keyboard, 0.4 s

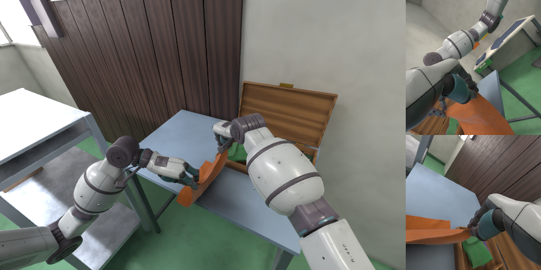R 48 537 612, 4 96 26, -46 -22 86, 0, tips 19 49 153, 31 61 154, 4 58 153. L -77 533 414, 50 86 12, -84 45 30, 0, tips 20 -55 152, 30 -66 155, 5 -57 153. Base. Camera 1554, -5 61 79, 100 8 0

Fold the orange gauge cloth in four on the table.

R> d28 f21 s17 i1 q1 j2 L> d28 f20 s17 k1 q1 j2
